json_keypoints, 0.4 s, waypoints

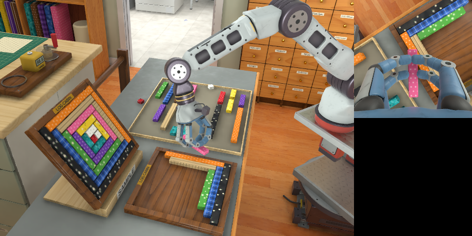R 961 -44 71, -10 41 -91, 97 24 0, 0, tips 18 -8 130, 18 4 130, -18 15 131, -18 -16 131. Base. Camera 1444 629 758, -42 -70 -58, -87 50 2
{"arm": {"points": [973.5, -93.6, 179.3, 951.7, -46.4, 70.7, 971.1, -41.5, 70.8], "thumb": [18.4, -8.5, 130.3], "index": [18.4, 4.5, 130.0], "middle": [-18.4, 15.3, 131.0], "ring": [-18.4, -16.5, 130.7]}, "base": [0.0, 0.0, 0.000]}

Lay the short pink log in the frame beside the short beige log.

{"arm": {"points": [1013.9, -53.4, 175.7, 979.3, -14.7, 67.0, 996.5, -4.4, 67.0], "thumb": [18.4, -7.5, 129.4], "index": [18.4, 1.2, 128.6], "middle": [-18.4, 10.7, 128.9], "ring": [-18.4, -13.3, 129.5]}, "base": [-0.2, 0.2, 0.000]}
